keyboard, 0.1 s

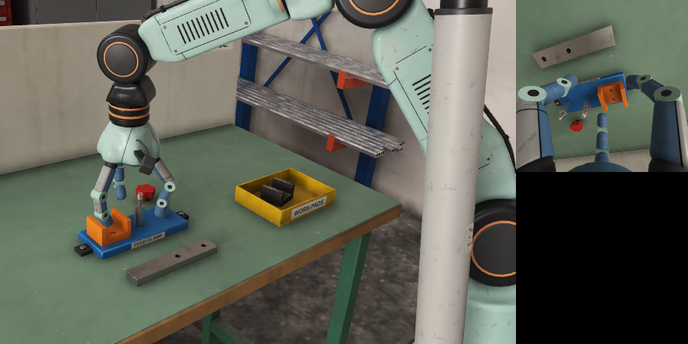R -162 445 792, 1 100 2, -100 1 3, 81, tips 0 -49 147, 41 24 147, -42 24 147. Base. Camera 536, 4 42 91, 99 -11 0

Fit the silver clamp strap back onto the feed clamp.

> d13 f6 s2 e9
